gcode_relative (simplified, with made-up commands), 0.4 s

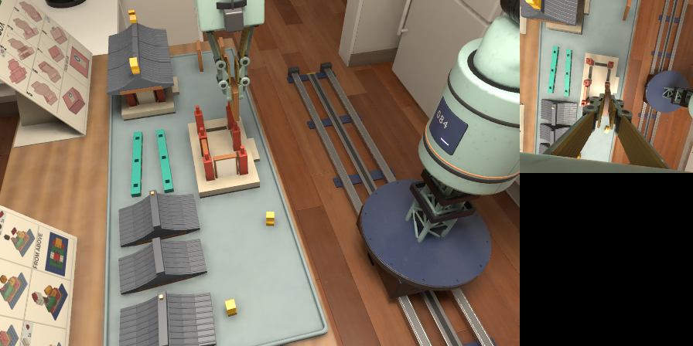R 716 -35 242, 0 -2 -100, -100 0 0, 11. Camera 820 652 771, -15 -63 -76, -97 23 0

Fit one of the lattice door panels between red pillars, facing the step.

G91 G1 X-2.6 Y17.2 Z-46.0 A0.2 B-0.4 C-0.5 S0.0
